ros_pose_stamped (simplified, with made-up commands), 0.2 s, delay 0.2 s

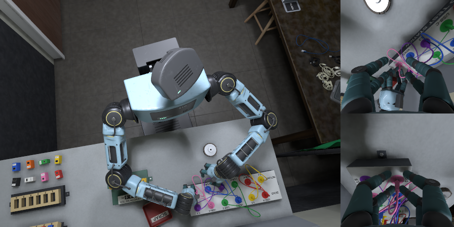R 501 -15 73, 1 25 -97, -99 13 2, 23, tips 18 -19 131, 19 19 131, -19 11 130, -19 -11 130. L 439 89 165, 14 -22 -97, 85 53 0, 35, tips 19 25 131, 19 -26 131, -19 -26 131, -19 26 131. Base. Camera 330 -84 1209, -23 8 -97, 30 95 0
right_pose: {position: {x: 0.5005, y: -0.0151, z: 0.0729}, orientation: {x: -0.653, y: 0.746, z: 0.092, w: 0.089}}
right_gripper: {position: 0.0225}
right_thumb: {thumb_x: 0.0185, thumb_y: -0.0193, thumb_z: 0.1314}
right_index: {index_x: 0.0186, index_y: 0.0195, index_z: 0.1305}
right_middle: {middle_x: -0.0186, middle_y: 0.0109, middle_z: 0.1301}
right_ring: {ring_x: -0.0186, ring_y: -0.0114, ring_z: 0.1301}
left_pose: {position: {x: 0.4390, y: 0.0887, z: 0.1655}, orientation: {x: 0.478, y: 0.869, z: -0.064, w: 0.113}}
left_gripper: {position: 0.0348}
left_thumb: {thumb_x: 0.0186, thumb_y: 0.0254, thumb_z: 0.1311}
left_index: {index_x: 0.0186, index_y: -0.0256, index_z: 0.1310}
left_middle: {middle_x: -0.0186, middle_y: -0.0258, middle_z: 0.1309}
left_ring: {ring_x: -0.0186, ring_y: 0.0256, ring_z: 0.1311}
base: {forward: 0.0000, left: 0.0000, turn_left: 0.000}

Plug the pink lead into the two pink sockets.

right_pose: {position: {x: 0.5004, y: -0.0144, z: 0.0649}, orientation: {x: -0.653, y: 0.746, z: 0.092, w: 0.089}}
right_gripper: {position: 0.0221}
right_thumb: {thumb_x: 0.0184, thumb_y: -0.0193, thumb_z: 0.1314}
right_middle: {middle_x: -0.0186, middle_y: -0.0045, middle_z: 0.1227}
right_ring: {ring_x: -0.0186, ring_y: 0.0041, ring_z: 0.1227}
left_pose: {position: {x: 0.4394, y: 0.0886, z: 0.1652}, orientation: {x: 0.478, y: 0.869, z: -0.064, w: 0.113}}
left_thumb: {thumb_x: 0.0186, thumb_y: 0.0249, thumb_z: 0.1314}
left_index: {index_x: 0.0186, index_y: -0.0256, index_z: 0.1309}
left_middle: {middle_x: -0.0186, middle_y: -0.0265, middle_z: 0.1307}
left_ring: {ring_x: -0.0186, ring_y: 0.0255, ring_z: 0.1311}
base: {forward: -0.0001, left: 0.0000, turn_left: 0.000}
